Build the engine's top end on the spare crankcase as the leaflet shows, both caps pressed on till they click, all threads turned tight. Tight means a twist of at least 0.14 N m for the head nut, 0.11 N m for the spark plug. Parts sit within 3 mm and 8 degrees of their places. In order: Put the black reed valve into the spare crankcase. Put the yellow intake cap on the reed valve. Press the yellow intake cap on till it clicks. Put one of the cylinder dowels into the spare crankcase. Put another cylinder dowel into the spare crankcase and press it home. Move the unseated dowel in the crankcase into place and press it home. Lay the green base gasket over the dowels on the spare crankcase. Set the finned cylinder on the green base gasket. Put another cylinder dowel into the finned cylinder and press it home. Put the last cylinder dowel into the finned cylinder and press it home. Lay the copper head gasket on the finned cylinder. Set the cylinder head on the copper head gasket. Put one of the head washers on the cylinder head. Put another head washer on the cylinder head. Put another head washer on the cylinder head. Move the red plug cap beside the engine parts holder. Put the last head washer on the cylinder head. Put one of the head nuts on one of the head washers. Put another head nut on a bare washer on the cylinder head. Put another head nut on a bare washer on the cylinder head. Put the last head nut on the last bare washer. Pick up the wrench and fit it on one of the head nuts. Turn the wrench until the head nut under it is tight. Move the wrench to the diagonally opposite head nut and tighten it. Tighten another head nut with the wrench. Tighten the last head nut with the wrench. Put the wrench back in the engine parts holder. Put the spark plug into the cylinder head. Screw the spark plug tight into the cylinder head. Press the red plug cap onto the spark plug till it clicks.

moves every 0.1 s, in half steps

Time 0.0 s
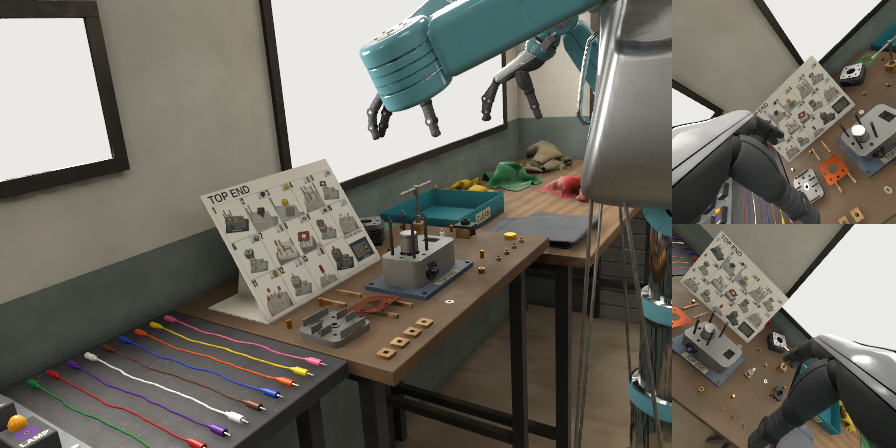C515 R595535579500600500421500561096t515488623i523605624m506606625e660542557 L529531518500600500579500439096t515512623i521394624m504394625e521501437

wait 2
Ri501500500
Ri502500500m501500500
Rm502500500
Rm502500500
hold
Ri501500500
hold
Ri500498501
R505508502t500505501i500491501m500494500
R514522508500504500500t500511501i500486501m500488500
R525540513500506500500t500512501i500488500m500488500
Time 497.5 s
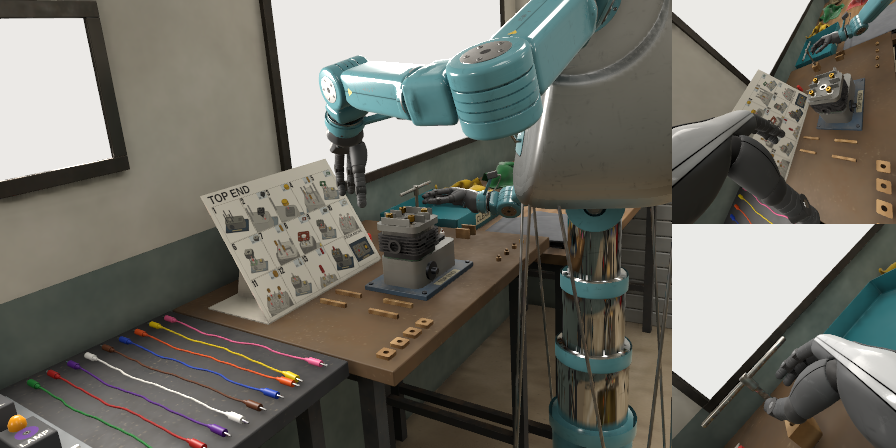C515 R557598655402500479479500598030t515524624i521569625m504569625e642557596 L502554501500600500520500402096t515512623i524394624m506394625e543510418

R466502494
R470500493
R474500495
R484500497
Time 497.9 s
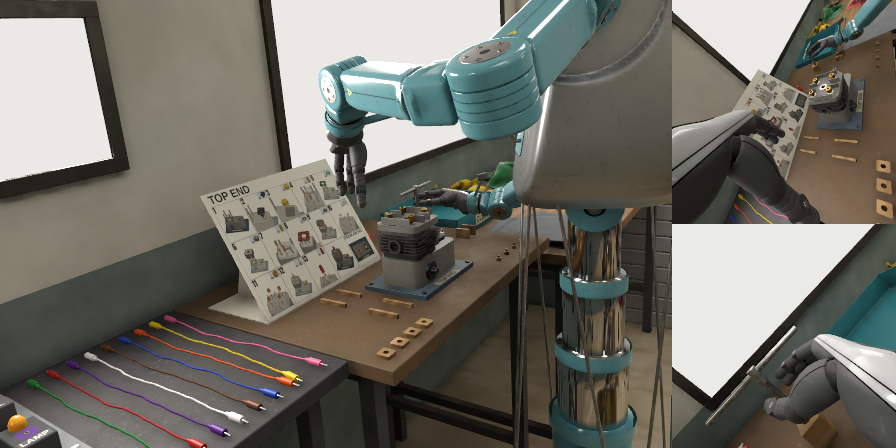C515 R550598654402500479479500598030t515524624i521569625m504569625e638557597 L502554501500600500520500402096t515512623i524394624m506394625e543510418

hold
hold
Rt500503500i500498500m500497500
Rt500506500i500496500m500495500
Rm500495500
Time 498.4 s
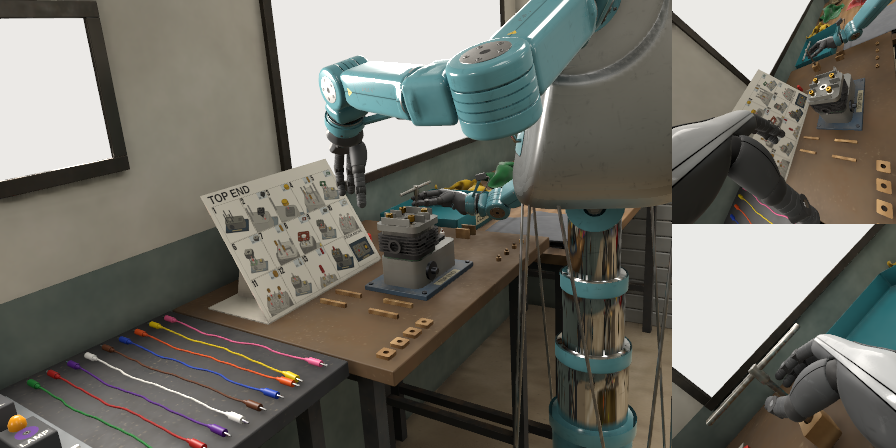C515 R549598654402500479479500598025t515527624i521567625m504567625e637557597 L502554501500600500520500402096t515512623i524394624m506394625e543510418

Rt500505500i500496500m500495500
Rt500504500i500496500m500495500
Rt500504500i500496500m500495500
Rt500504500i500496500m500495500
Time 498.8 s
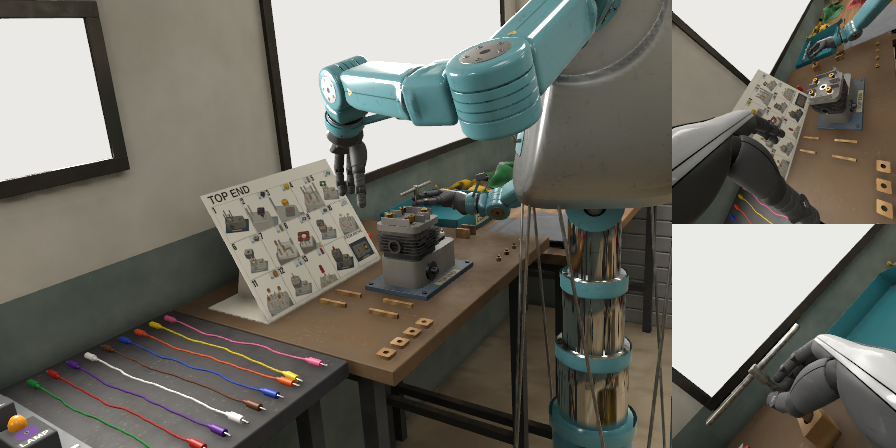C515 R549598654402500479479500598014t516532624i521562625m504561625e637557597 L502554501500600500520500402096t515512623i524394624m506394625e543510418

Rt499504500i500496500m500495500
Rt499504500i500496500
Rt500501500i500499500m500499500
Rt501507497i500497498m500498498
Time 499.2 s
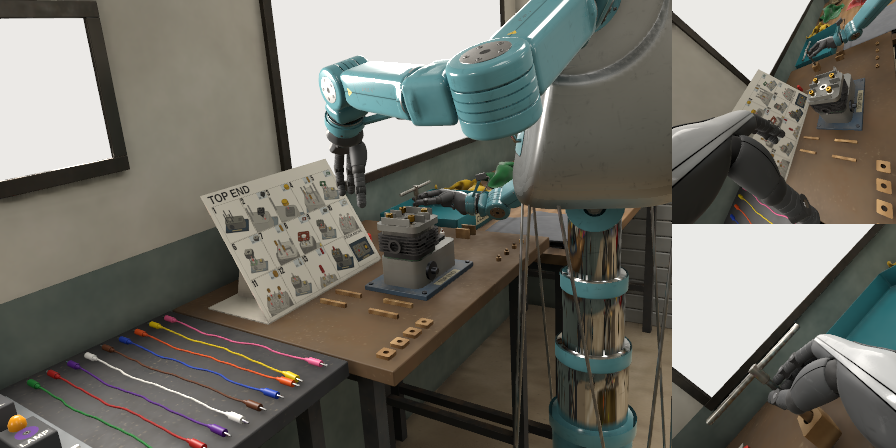C515 R549598654402500479479500598007t515535625i521558625m504557626e637557597 L502554501500600500520500402096t515512623i524394624m506394625e543510418

Rt501514495i499493497m500495497
Rt502517493i499491496m500494497
Rt501515494
Ri500491497m500493497
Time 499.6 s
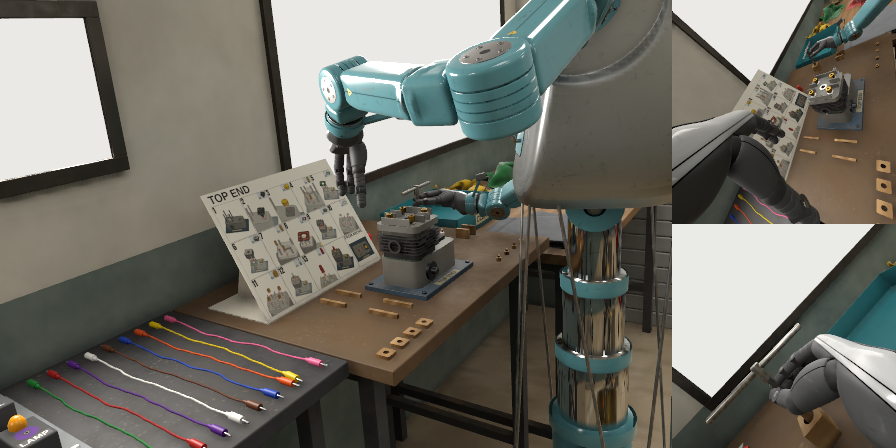C515 R549598654402500479479500598004t516538623i521557624m504557625e637557597 L502554501500600500520500402096t515512623i524394624m506394625e543510418

Rt501514495
hold
hold
hold
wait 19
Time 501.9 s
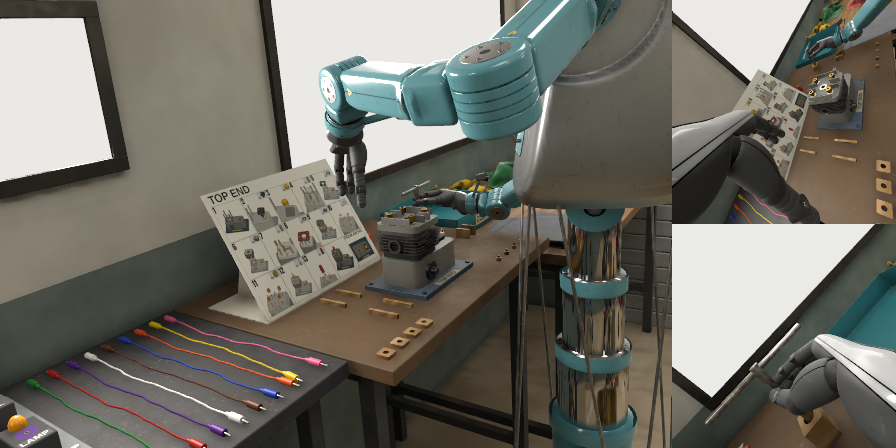C515 R549598654402500479479500598004t515538624i521556624m504557625e637557597 L502554501500600500520500402096t515512623i524394624m506394625e543510418

R500484500e508502486 L509494515503504499500t500492501i500507501m500504500
R500468500e521502481 L520488533504510500500t500491501i500508501m500505500
R500456500e531500485 L534482552507518499500t500492501i500507501m500505500
R501452498 L543476567510522498500t500494500i500505500m500505500
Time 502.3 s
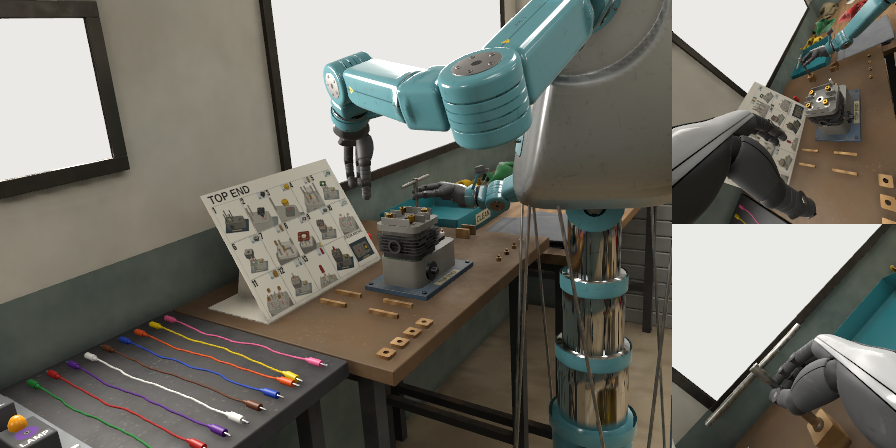C515 R549591654402500480480500598004t515538623i521556624m504557625e641558594 L507551509501600503511503401087t515503624i524403625m506399625e541512420

R500452500 L550474579510526498500t500494500i500505500m500505500
R499452497 L552472584510528498500t500494500i500504500m500505500
R498452484499492497500 L553470587512528497500t500494500i500505500m500505500
R495450467495484496500 L554470585512528497500t500494500i500505500m500505500
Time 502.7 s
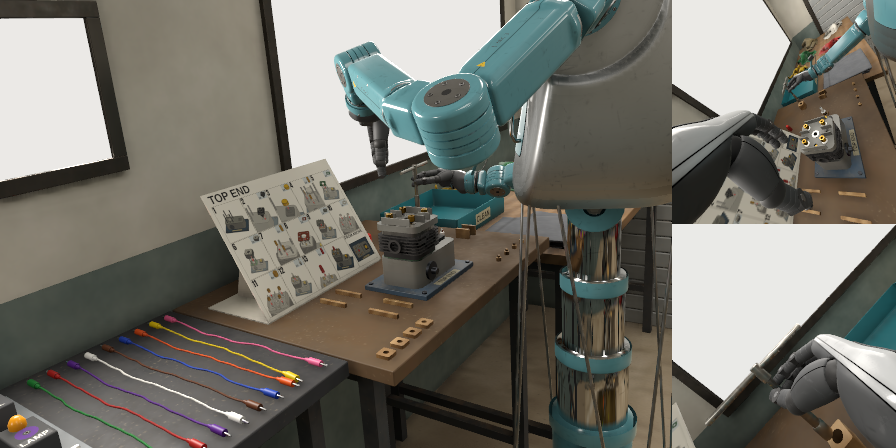C515 R549581651403501476476501597004t515538623i521556624m504556625e649557594 L518545527504599511491511401073t515496624i523409625m506405625e535519432

R491442452494478493500 L556470586512528497500t500494500m500505500
R487432440492472492500 L555470588512528497500t500495500i500505500m500505500
R487424431491468491500 L553470587512528497500t500495500i500505500m500505500
R488422429491468491500 L553470587512528497500t500496500i500505500m500505500
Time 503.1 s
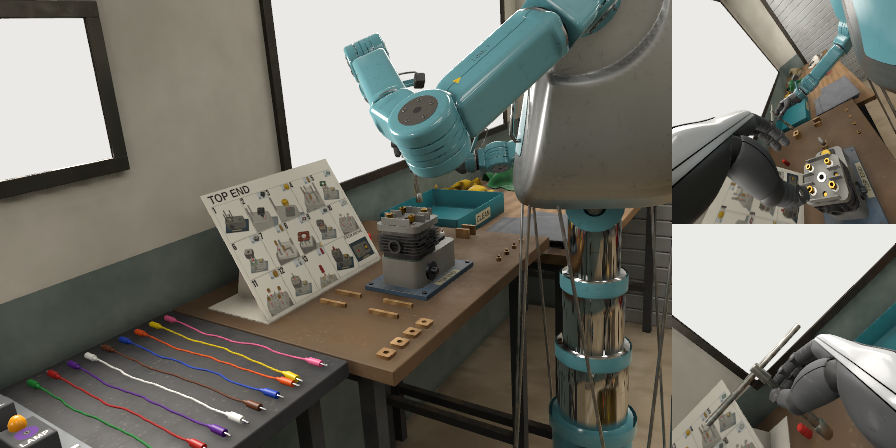C515 R547567638410505457458509590004t515538623i521556624m504556625e663549607 L530539546509598518472520406061t515489624i523415625m506411625e529524449

R486422428491468491500 L553470587512528497500t500496500i500505500m500505500
R486422428491466491500 L553470587512528497500t500496500i500505500m500505500
R486422428491466491500 L553472587512528499500t500496500i500505500m500505500
R485422430491466491500 L552472584512528499500t500497500i500505500m500505500
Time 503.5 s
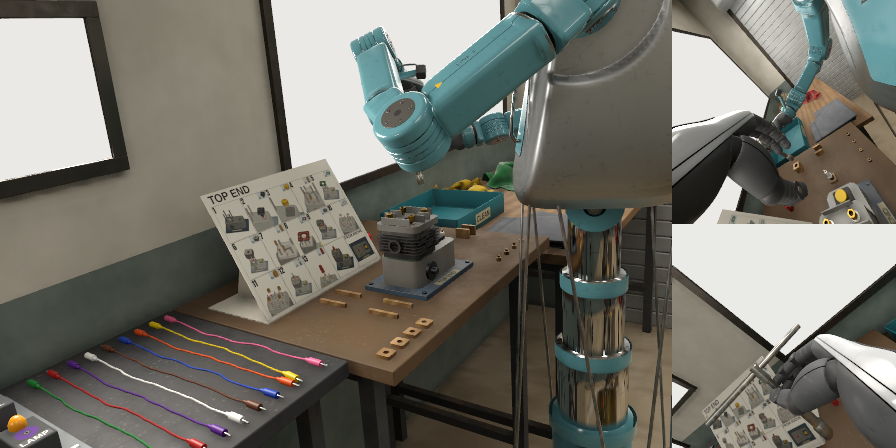C515 R544551621423507437439518577004t515538623i521556624m504556625e667533629 L541533564515596523453527416050t515485624i523421625m506418625e525526469

R485422430491466491500e467416590 L548472578512526497500t500497500i500505500m500505500
R485422430491468491500e457418577 L542476569511522496500t500497500i500505500m500505500
R486428433492470492500e453424567 L532482551507516499500t500496500i500505500m500505500
R488438442492474492500e452428555 L522488534504512500500i500505500m500505500
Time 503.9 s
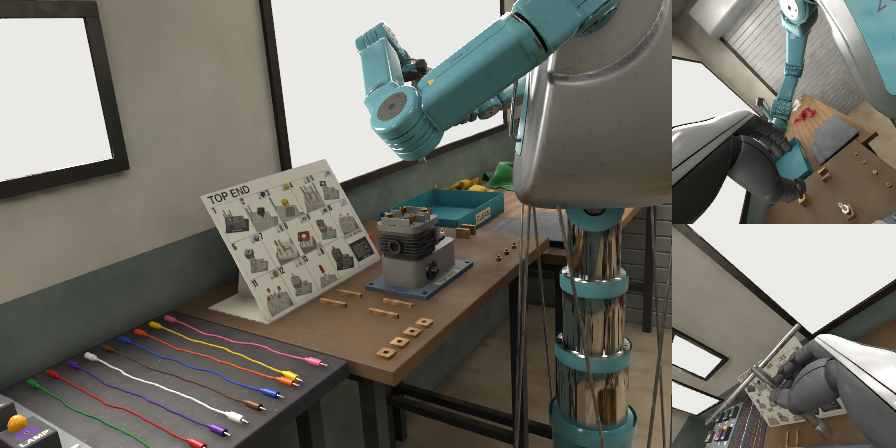C515 R542536606439507421425527560004t515538623i521556624m504556625e659517646 L550528578521594526442533425041t515481624i523427625m506424625e526524485

R491452457494480493500e461446538 L512494518t500496500i500505500m500505500
R492466473497486497500 L504498506503502499500t500496500i500505500m500505500
R498484486498492499500 Lt500496500i500505500m500505500
R500492496 Lt500496500i500505500m500505500
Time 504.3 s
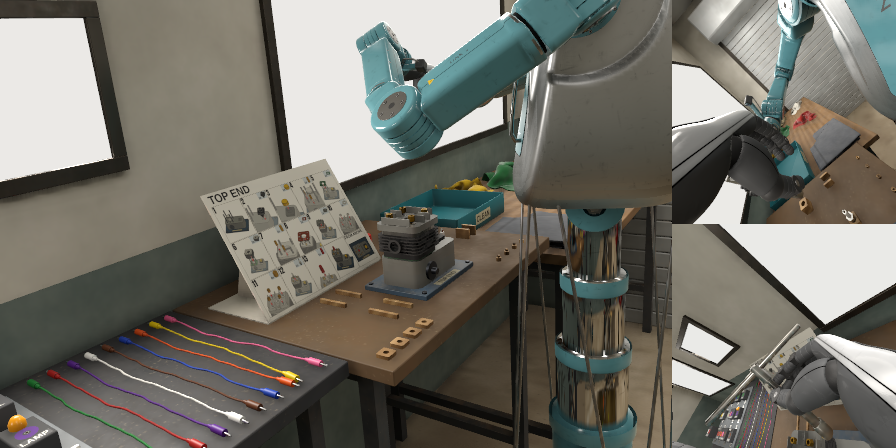C515 R541530601446506416421530553004t515538623i521556624m504556625e653509652 L551528579522594527441534427030t515477624i523433626m506430625e526524488

Lt500496500i500505500m500505500
Lt500496500i500505500m500505500
Lt500496500i500505500m500505500
Lt500496500i500506500m500505500
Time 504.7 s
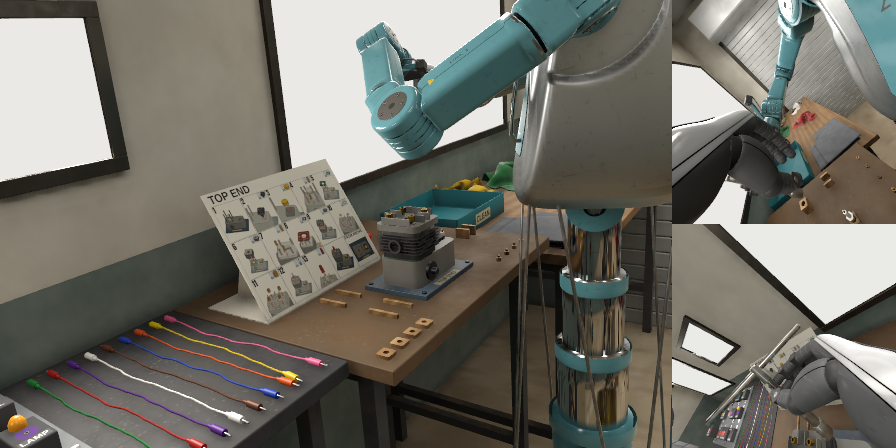C515 R541530601446506416421530553004t515538623i521556624m504556625e653508652 L551528579522594527441534427019t515472624i523440626m506436625e526524488

Lt500496500i500505500m500505500
Lt500496500m500505500 B502506496
Lt500495500m500505500 B505517489
Lt500495500 B508531480
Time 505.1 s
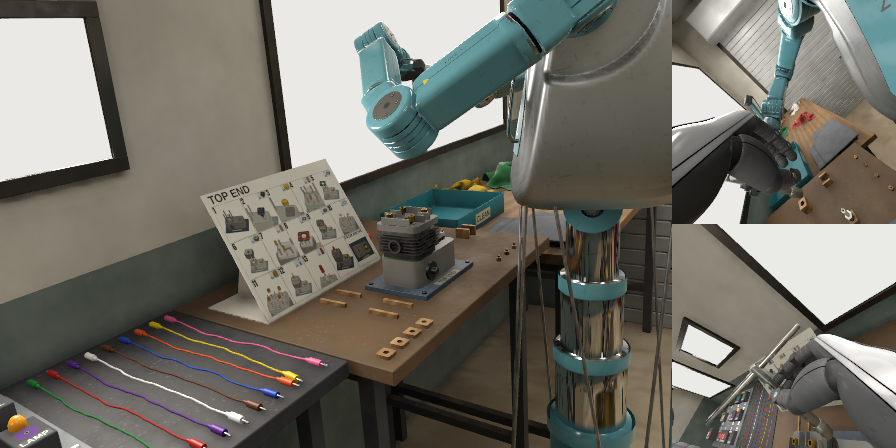C515 R540530600444506417422530555004t515538623i521556624m504556625e653508649 L549528578522594526439534428009t515467624i523444626m506442626e524524487

Lt500495500 B511542472
Lt500497499i500502499m500502499 B514551466
Lt501490497i499506498m500506498 B515556463
Lt500499500i501500500m501500500 B516559461
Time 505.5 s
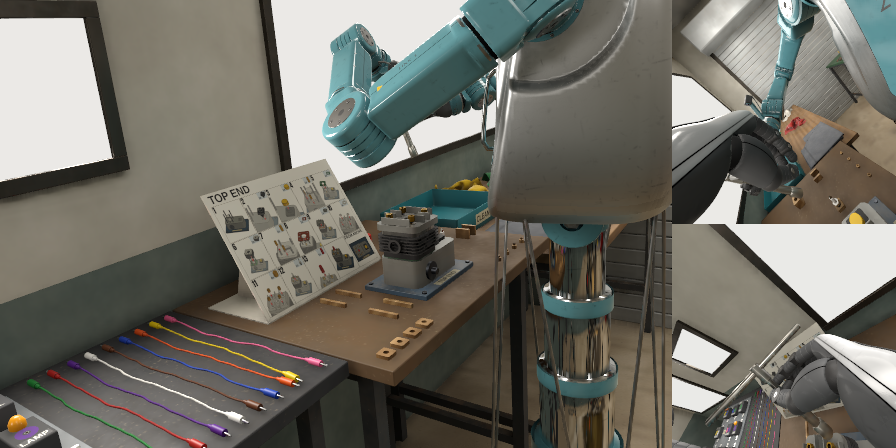C515 R533530589436506423428530563004t515538623i521556624m504556625e651508628 L540528566525594524432534435000t516460623i523447624m506447624e506524479

Li501498501m500498501 B516557462
Lm500497501 B515553465
B513546470
B510536476
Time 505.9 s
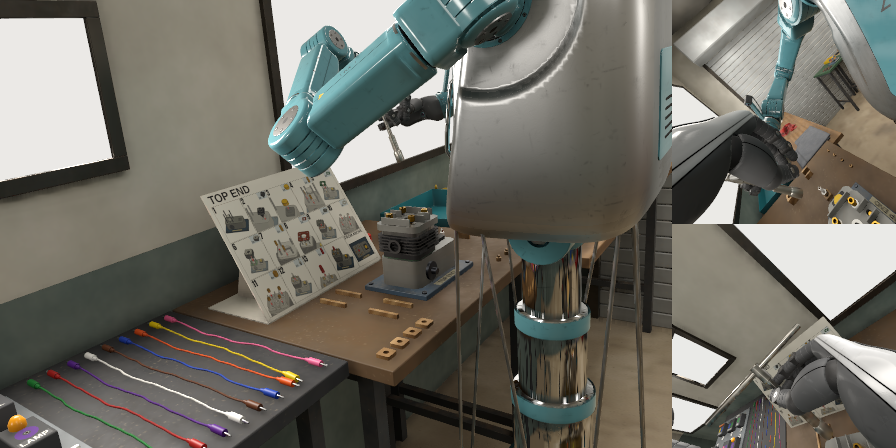C515 R524530579428506430435530570004t515538623i521556624m504556625e646508605 L529528555527594521426534442004t516463624i524444626m506444625e486524473

B506523484
B502510493
hold
hold
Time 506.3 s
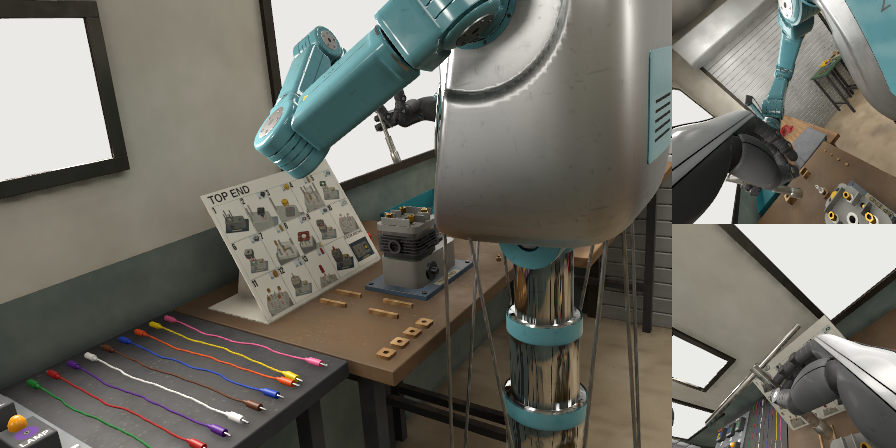C515 R523530578427506432436530571004t515538623i521556624m504556625e644508599 L527528554528594520425534444004t516463624i524444626m506444625e481524471

hold
Rt501514495i499491496m501493497
hold
hold
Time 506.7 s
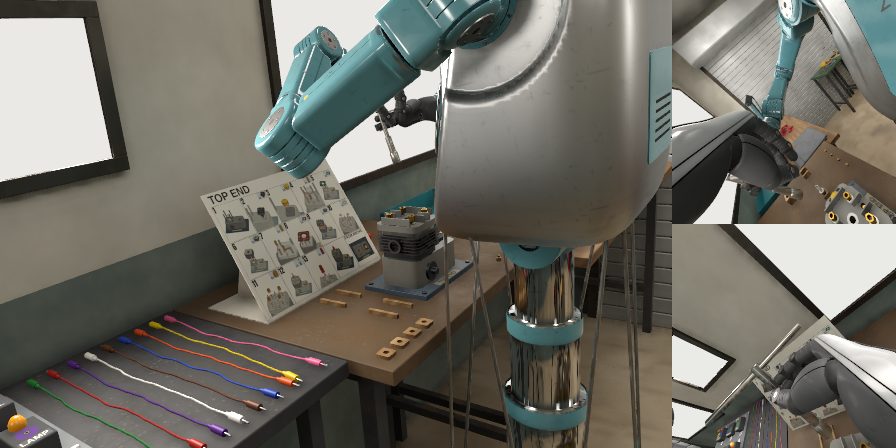C515 R523530578427506432436530571004t515538624i521556624m504556625e645508599 L527528554528594520425534444004t516463624i524444626m506444625e481524471

hold
R500516500
R500536500
R502558501
